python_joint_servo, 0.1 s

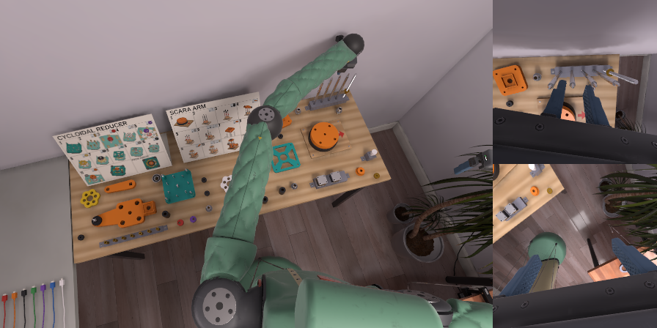R joints 16 102 -5 126 105 -92 35, 520 -529 483, 0 0 -100, 0 -100 0, 110. L joints 87 -4 -92 39 -101 78 -130, 1048 -153 277, 21 3 -98, 8 -100 -1, 28. Torso joints 789. Base. Camera 170 178 1329, 35 3 -94, 8 -100 0
right.servo_j([0.286, 1.775, -0.096, 2.206, 1.837, -1.606, 0.603])
right.gripper.move(0.110)
left.servo_j([1.510, -0.075, -1.606, 0.681, -1.755, 1.360, -2.276])
left.gripper.move(0.028)
torso.move(0.789)
base.move(0.000, 0.000, 0.000)

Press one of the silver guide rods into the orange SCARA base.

right.servo_j([0.286, 1.775, -0.095, 2.207, 1.838, -1.606, 0.604])
left.servo_j([1.499, -0.076, -1.612, 0.677, -1.762, 1.342, -2.274])
